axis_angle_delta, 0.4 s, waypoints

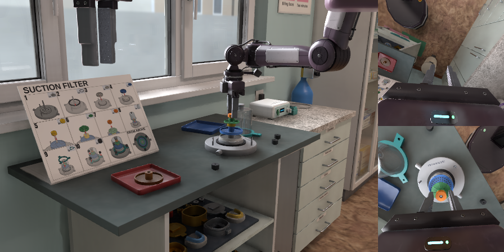R 442 -377 135, 0 0 -100, -56 83 0, 37. L 400 496 397, 0 0 -100, 0 100 0, 30. Base. Camera 92 948 438, 35 -90 -25, -93 -37 1

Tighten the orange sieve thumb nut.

right position: 0.0 0.0 0.0; rotation: 0.00 0.08 -1.00 0.2; gripper: 1.5
left position: 0.0 0.0 0.0
base: 0.0 0.0 0.0
